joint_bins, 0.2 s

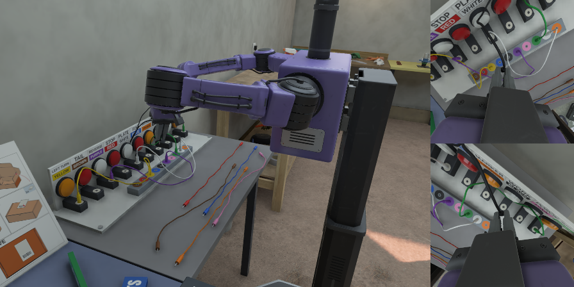R joints 89 43 82 79 -71 -71 11, 648 -207 165, 30 20 -93, 70 -71 7, 9. L joints 99 31 73 101 -80 -72 51, 547 48 184, 32 -17 -93, -66 -74 -9, 8. Torso joints 804. Base. Camera -29 1000 634, 33 -86 -40, -93 -37 4

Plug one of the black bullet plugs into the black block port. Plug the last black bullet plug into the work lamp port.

111 134 130 128 117 166 117 1 108 133 124 128 83 161 143 0 128 128 128 128
